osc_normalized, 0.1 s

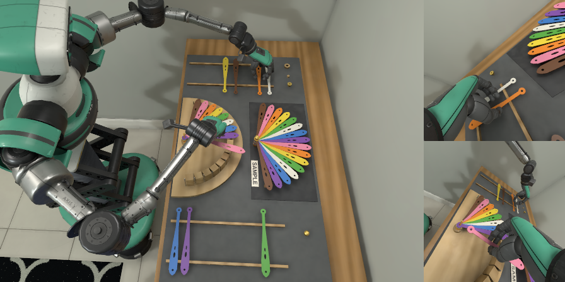R 518 -41 912, 0 -1 -100, 25 97 -2, 7, tips 14 35 125, 24 57 126, 6 58 126, -10 41 61, -22 40 55. L 714 314 848, 0 0 -100, -100 4 0, 20, tips 15 -29 125, 23 -64 126, 6 -64 126, -10 -40 66, -21 -39 59. Base. Camera 557 -574 1768, -3 52 -85, 100 4 -1

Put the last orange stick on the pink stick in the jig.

[-0.020, 0.045, 0.002, 0.001, -0.003, 0.059, 1.00, 0.000, 0.000, 0.000, 0.000, 0.000, 0.000, 0.000, 0.000, 0.000, 0.000, 0.000, 0.000, 0.000, 0.000, 0.000, 0.000, 0.000, 0.000, 0.000, 0.000, 0.000, 0.58, 0.000, 0.000, 0.000, 0.000, 0.000, 0.000, 0.000, 0.000, 0.000, 0.000, 0.000, 0.000, 0.000, 0.000, 0.000, 0.000, 0.000, 0.000]
